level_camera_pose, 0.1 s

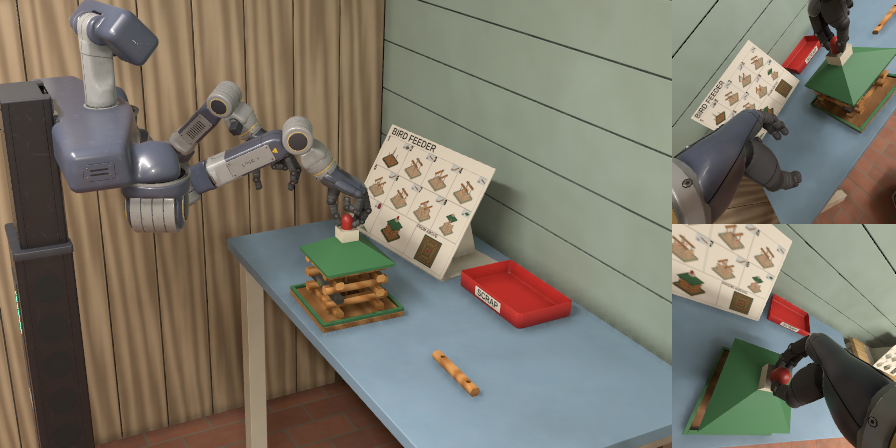R 33 808 1867, -1 100 0, 99 1 14, 19, tips 17 29 124, 24 63 125, 6 63 125, -10 41 58, -21 40 53. L -139 793 2053, 0 100 0, -100 0 -7, 60, tips 15 -9 125, 24 -84 126, 6 -85 125, -10 -40 66, -21 -39 60. Base. Camera 1021, 0 40 92, 100 -1 0
R508702717499600500599501514019t500500500i500500500m500500500r500500500l500500500 L465698763500600500400500493060t500500500i500500500m500500500r500500500l500500500 B500500500

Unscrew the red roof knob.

R508702717500600500583500556005t500524492i498487496m500490495r499501499l500500499
